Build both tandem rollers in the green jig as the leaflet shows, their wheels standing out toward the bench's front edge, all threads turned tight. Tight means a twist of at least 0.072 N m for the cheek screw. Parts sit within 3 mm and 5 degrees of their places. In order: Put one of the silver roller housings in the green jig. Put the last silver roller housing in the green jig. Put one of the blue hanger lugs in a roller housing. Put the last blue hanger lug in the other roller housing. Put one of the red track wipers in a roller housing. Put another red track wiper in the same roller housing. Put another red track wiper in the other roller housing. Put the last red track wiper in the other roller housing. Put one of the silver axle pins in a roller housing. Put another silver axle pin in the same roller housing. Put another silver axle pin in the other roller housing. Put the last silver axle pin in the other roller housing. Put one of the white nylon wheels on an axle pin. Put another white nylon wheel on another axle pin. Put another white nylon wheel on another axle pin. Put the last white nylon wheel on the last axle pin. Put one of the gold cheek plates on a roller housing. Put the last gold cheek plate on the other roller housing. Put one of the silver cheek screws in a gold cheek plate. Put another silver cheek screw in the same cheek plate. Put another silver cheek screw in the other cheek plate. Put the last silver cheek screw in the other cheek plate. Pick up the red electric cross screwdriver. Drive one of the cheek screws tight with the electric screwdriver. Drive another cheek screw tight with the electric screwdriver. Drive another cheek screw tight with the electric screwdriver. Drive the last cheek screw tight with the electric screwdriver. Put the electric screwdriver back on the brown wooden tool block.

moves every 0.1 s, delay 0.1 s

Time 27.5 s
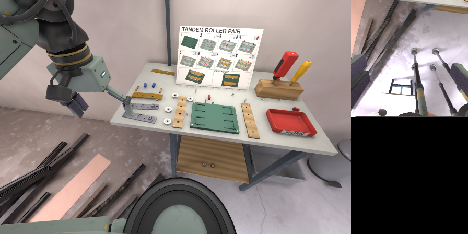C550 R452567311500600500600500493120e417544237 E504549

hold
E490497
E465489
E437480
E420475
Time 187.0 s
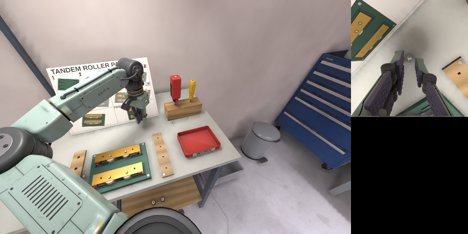C543 R459609365500600499591499458018e416561287 E482543

hold
R503504501500506500500
R505509502500511500500
R504512501500510500500
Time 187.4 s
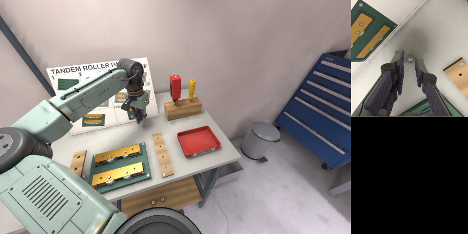C543 R460610365500600500590500456018e415562287 E482543

R501512500
R500512500
R500511500
R500507500
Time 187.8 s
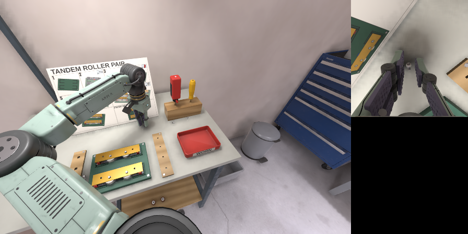C543 R461615366500600500586500448018e415565288 E482543

R500503500
hold
R500500500500500500490
hold
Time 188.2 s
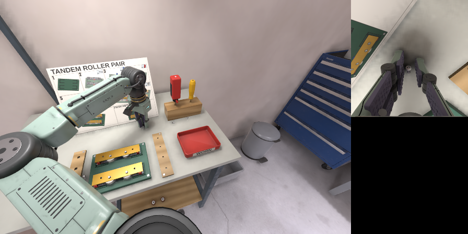C543 R461617366500600500586500448018e415566288 E482543

hold
hold
hold
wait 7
R497489498501499500500
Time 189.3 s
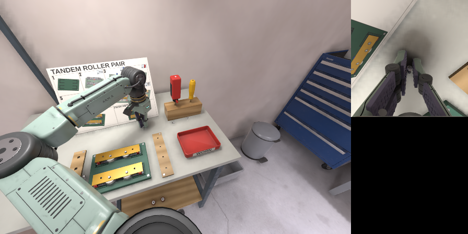C543 R461617366500600500586500448009e415566288 E482543

R493480495501497500500e498487491
R484480487502492501500
R476487479504487501500
R467493472505482501500
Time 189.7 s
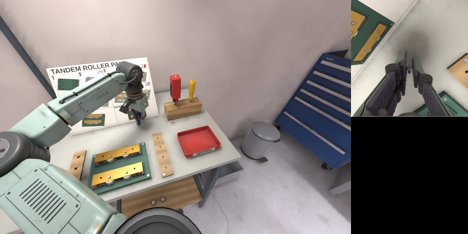C543 R457611363499600502588502453009e413562284 E482543

R462496468506480500500e483499447
R460498467506479500500e486500445
R459498466507478500500e489503442
R460498466507478499500e493506443
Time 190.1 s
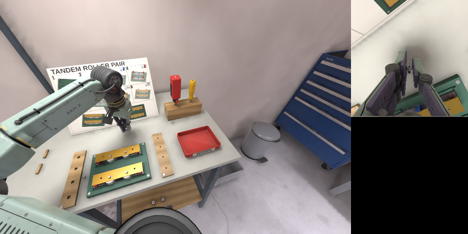C543 R440609349496599512599505484009e406563257 E482543

R459498466507479499500e497507444
R459499466507479498500e500511444
R462499468507480498500e503512448
R468503472506483498500e505512456
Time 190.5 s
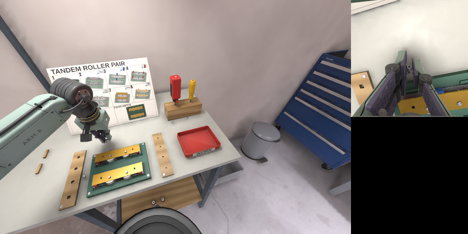C543 R425608336494598520599504512009e405566239 E482543

R476507480504488498500e505510469
R487507489502493499500
hold
R500500500
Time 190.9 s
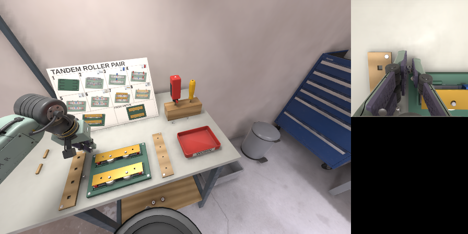C543 R414610327492596526595499531009e407570224 E482543

hold
R500501500
R501509500499500500500
R502516500
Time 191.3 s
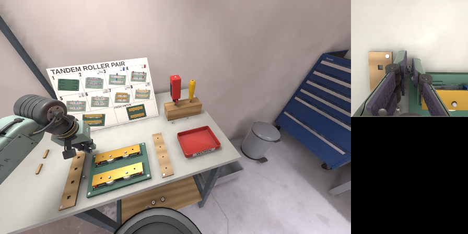C543 R414610327492596525595500531009e406571224 E482543

R502513498499500500500
R501505496499500500500
R501499496497500499500
R501497497494500498500
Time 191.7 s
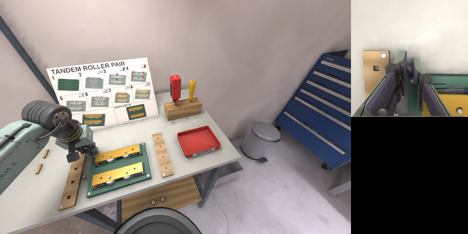C543 R415615326492597524595500531009e406572224 E482543

R501497498490500497500
R501497498488500496497
R501497499487500496506
R501498498487500496500
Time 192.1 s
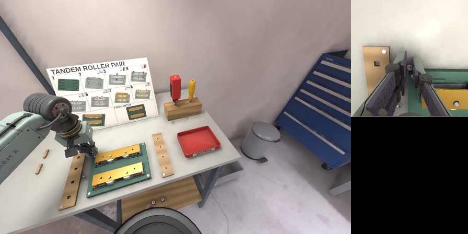C543 R415614325496599512595500531009e405568230 E482543

R500499499491500498500e499491515
R500499499
R500495500500500500500
R502489500501500500490
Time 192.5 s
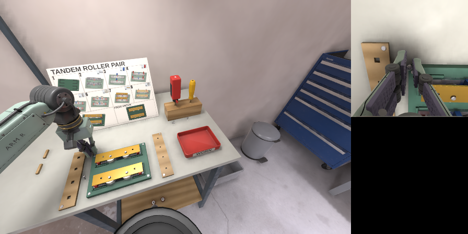C543 R415613325500600499595501531009e405565237 E482543

R509480497500500500500
R519473492e504483497
R529472488e505481494
R533477486e504486493
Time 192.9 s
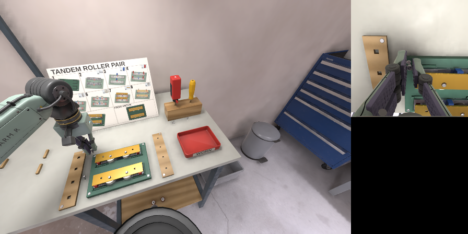C543 R419605324499600499595501531008e406561236 E482543

R524490490e502493496
R513500495
R505503498
R502502499
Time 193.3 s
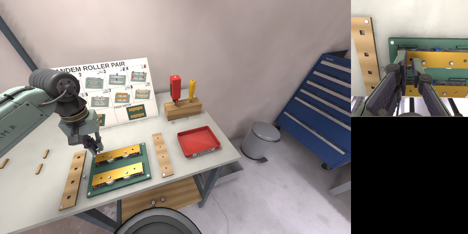C543 R429600319499600499595501531008e407557234 E482543

hold
hold
R500503500
R500505501501501499500
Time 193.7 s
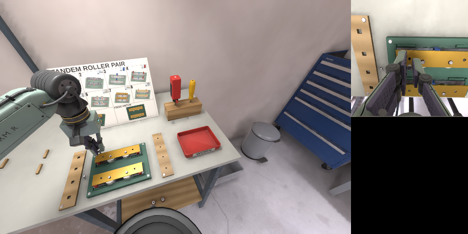C543 R430600319500600499595501531008e407557234 E482543

R499506501
R499506500
R500508500
R500510500
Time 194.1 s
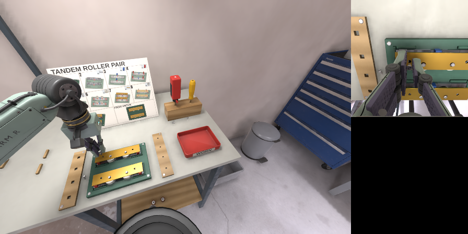C543 R430603319501600500595500530008e407559234 E482543

R500510500
R500508500
R500506500
R500504500
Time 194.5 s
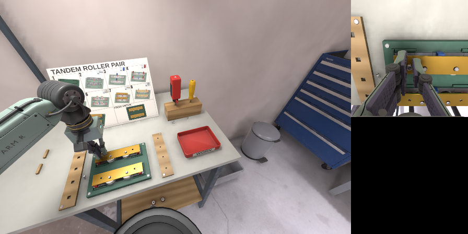C543 R430607319501600500595500530008e406562233 E482543

R500503499
hold
R500500499
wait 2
R500500500500500500510
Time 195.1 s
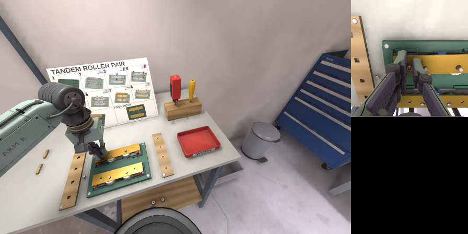C543 R430608319501600500595499530008e406562233 E482543

R500500500500500500509
hold
hold
R501499500
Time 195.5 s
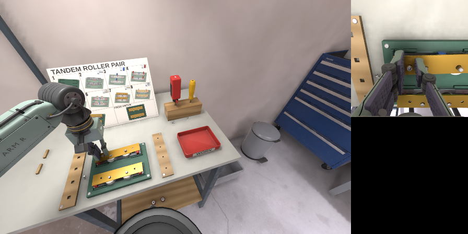C543 R430608319501600500595499530017e406562233 E482543

R504491503500499500500
R510483508e502485511
R521485517500498500500
R532493525500498500540
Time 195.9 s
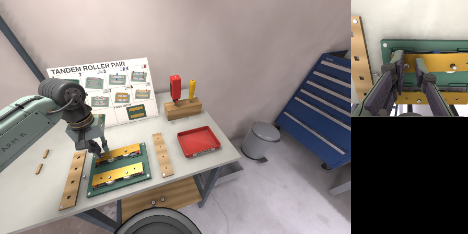C543 R432604320501600500595499531017e406559235 E482543

R538498530500497500540
R540499532500497500540e505486545
R541500533500497500540e508485547
R541500533501497500539e510488547
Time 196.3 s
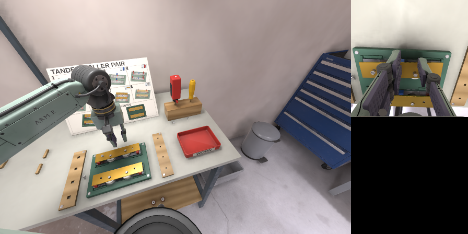C543 R449602334500600500594500535035e408552257 E482543

R542500533501497500500e512491547
R542500533501496500500e515492547
R542500533500496499500e518493547
R541500533500497499500e521493545
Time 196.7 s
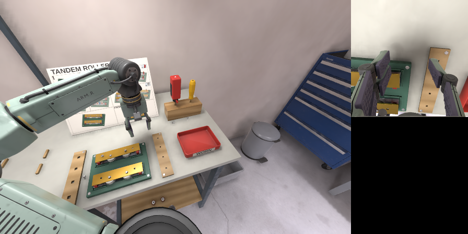C543 R464602346500600500592500539066e413549272 E482543

R541500533501497500500
R541500532501497500500
R539501531501497500500e523512544
R535505528501497500500e521516539
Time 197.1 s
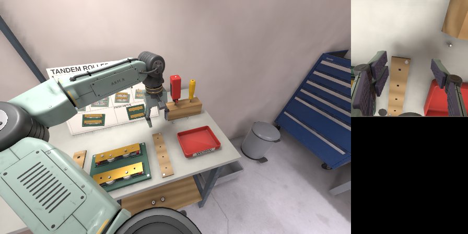C543 R482602360500600499590500544070e423547292 E482543

R522516517e512514523
R509523507e503512509
R501516501e498508501
hold
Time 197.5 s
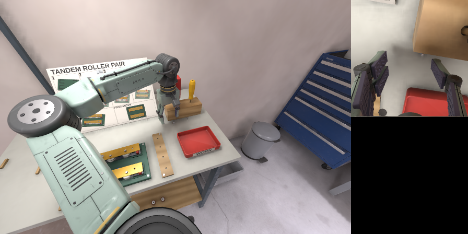C543 R492608368500600500589500546070e429553303 E482543

R500500500
hold
R500501500
R499506500
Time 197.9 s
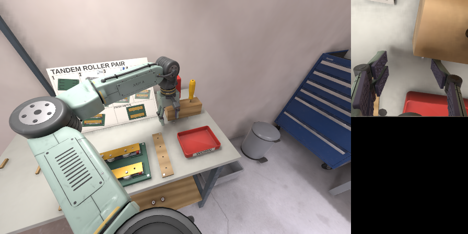C543 R492609368500600500589500546070e429554303 E482543

R499511500
R499513500
R499513500
R500512500
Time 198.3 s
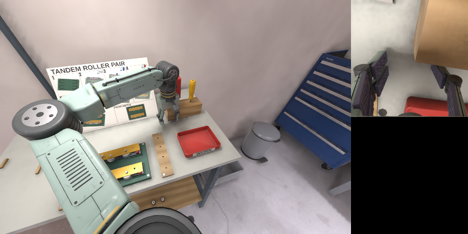C543 R492614368500600500589500546070e428556303 E482543

R500512500
R496508498
R492503496
R490500495e493498491
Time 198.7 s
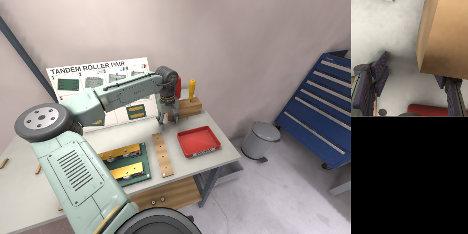C543 R491618367500600500589500546070e427558303 E482543

R490500495e494496491
R490500495
R490500494
R490500495
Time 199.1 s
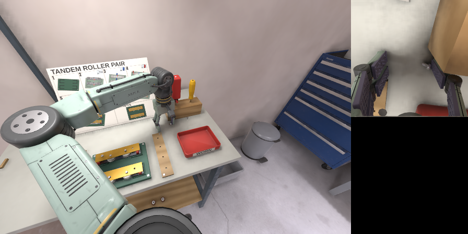C543 R486618365500600500589500546070e424557299 E482543

R490500495
R490500495
R490500495
R490500495
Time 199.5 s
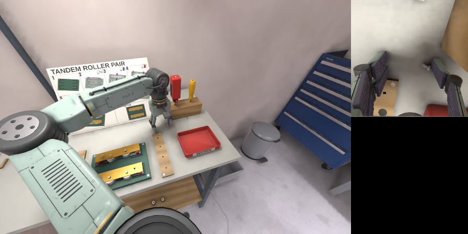C543 R482618363500600500589500546070e421558295 E482543

R491500495
R492500495
R493500496
R494500497
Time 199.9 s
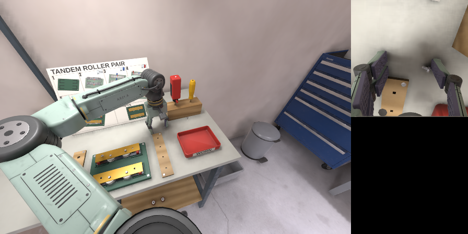C543 R479618361500600500589500546070e419558293 E482543

R494500497
R494500497
R495500497
R498500499
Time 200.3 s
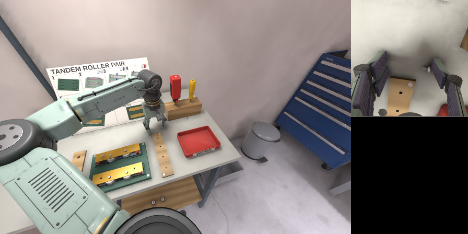C543 R476618360500600500589500546070e418559291 E482543

R501498501
R502493502e502494501
R503487502500500500460e503491501
R506486503500500500460e505492504
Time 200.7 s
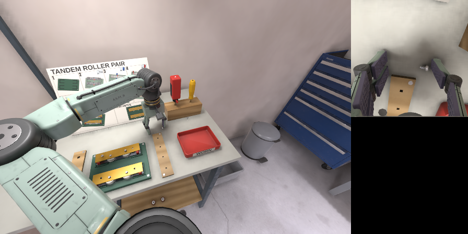C543 R476616360500600500589500546070e418558290 E482543

R511488505500500500460e507493508
R513490507500500500464
R513491507
R508494504
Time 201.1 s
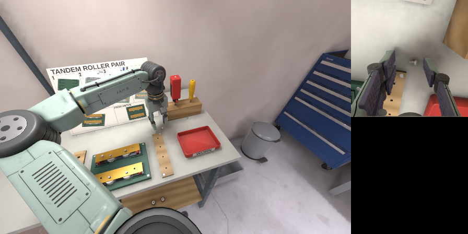C543 R481611362500600500589500546041e421555293 E482543

hold
hold
hold
R501493500500507500500
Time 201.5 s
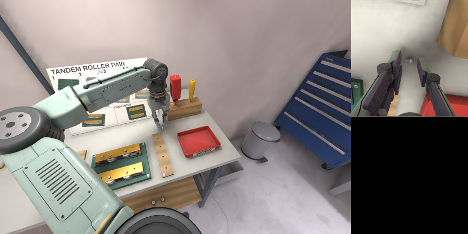C543 R482610363500600500589500546026e422554295 E482543

R502487500500516500500
R502490500500529500500e501503503
R502497499499540500492e500508504
R503501499500545500500
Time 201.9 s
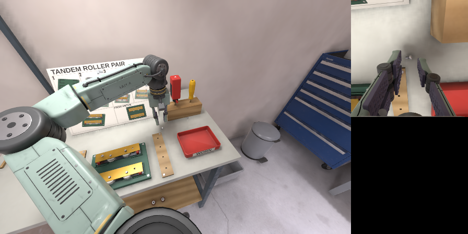C543 R483606363500600500600500509025e422555296 E482543

R504501499500546500500e500512505
R503501499500546500500e500510504
R503501499500545500500
R504501499500546500500
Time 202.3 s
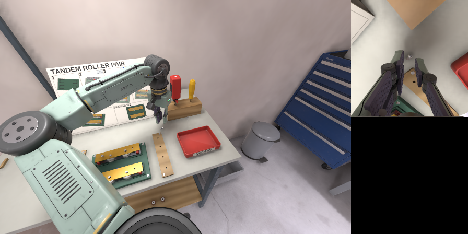C543 R484606362501600500583499445018e422561298 E482543

R503502500500544500500e501510505
R503506500500536500500
R501511499500524500500
R501509499500512500500
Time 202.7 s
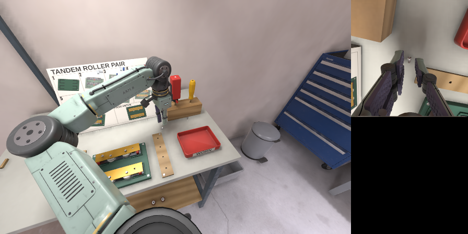C543 R485608362501600500548499412018e422564299 E482543

R500503500
hold
hold
R499508499500501501500
R499515499500503501500
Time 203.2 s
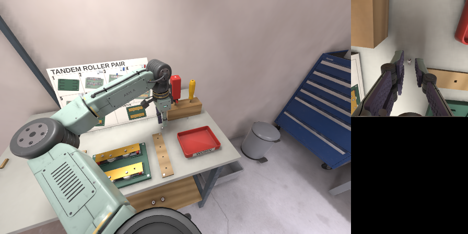C543 R485610362501600500542499409018e422566300 E482543

R500518499e498507499
R500516500e498504498
R500510500e498503498
hold
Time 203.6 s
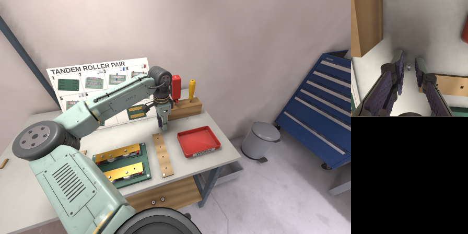C543 R485616362500600500540500408018e422568299 E482543

hold
R500500500500500500490
hold
hold
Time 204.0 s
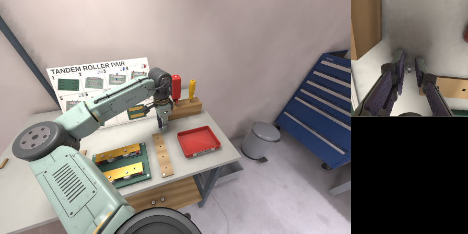C543 R485617362500600500540500408016e421569299 E482543

hold
hold
hold
R497489498501498500497
R491479495501494500500
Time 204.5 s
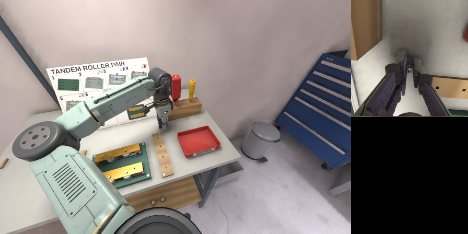C543 R485617362500600500540500408009e421569299 E482543

R478479489502487501500
R466487483503480501500e481492467
R456493479505474500500e476496455
R451496476506471500500e475499447
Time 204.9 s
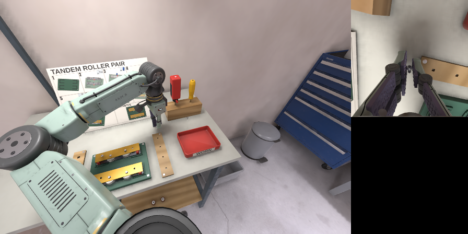C543 R477610357499600503555503417008e417565291 E482543

R450498475506470500500e479501446
R449499475506469499500e482502443
R449499475506470498500e486504443
R449499474506470498500e490506444
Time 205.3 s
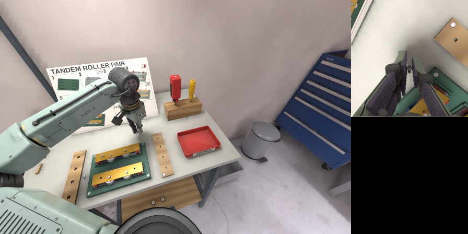C543 R453608346496599512588509453008e406566262 E482543

R449498474506470497500e494507445
R449498475506470497500
R450498476506470496500
R450499476507471496500e503512451
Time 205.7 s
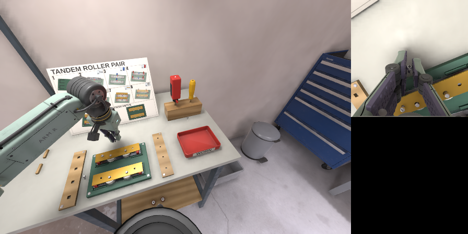C543 R434608337494598518599508491008e404569244 E482543

R458503480506476496500e505509462
R468508484504481497500
R483507492502490499500
R494502497
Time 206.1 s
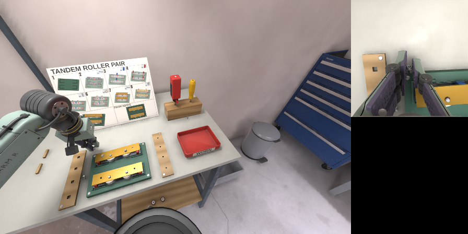C543 R415609327492597525596500529008e406575226 E482543

R500500500
hold
R500500500500500500500
R500500500
